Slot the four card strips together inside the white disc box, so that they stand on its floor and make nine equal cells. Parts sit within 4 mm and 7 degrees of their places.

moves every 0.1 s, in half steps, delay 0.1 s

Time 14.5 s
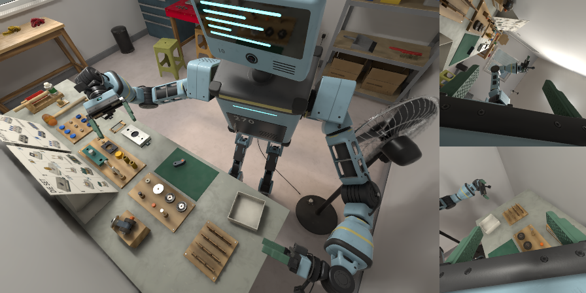C553 R402622357554540426417513446110e394659442 L520673279410497544486407466110e613675319

R518554434510496490500e503522458
R525556431510496490500e505522454
R534556429511494492500e507520452
R543558427512492493500
R552560426512492496500
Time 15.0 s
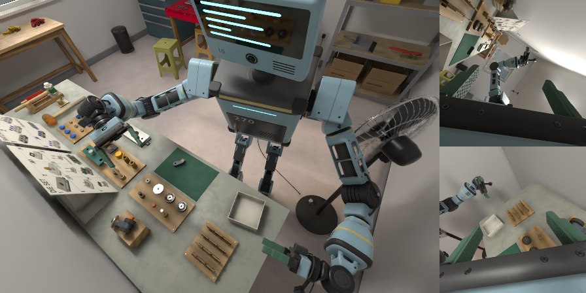C553 R411640335563543436423527442110e395664429 L520672279410497544486407466110e613675319

R560558427512492499500
R567558429513490500500e511508444
R572558430512488503500e511500444
R576556435512488506500e512500440
R581556441513488508500e515498441
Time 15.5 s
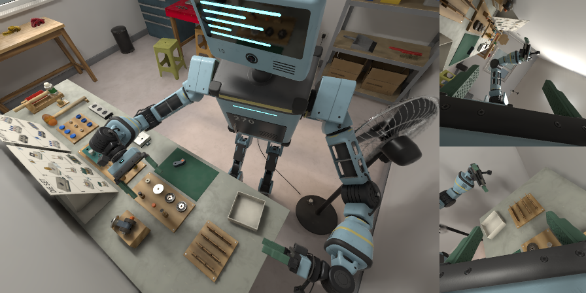C553 R432656316568552449429532438110e399666412 L520673279410497544486407466110e613675319

R583556444512488509500e517496440
R584552449510486513500e518490441
R585554456509486516500e518488441
R581552464509488518500e518484444
R577552469509488518500e519484448
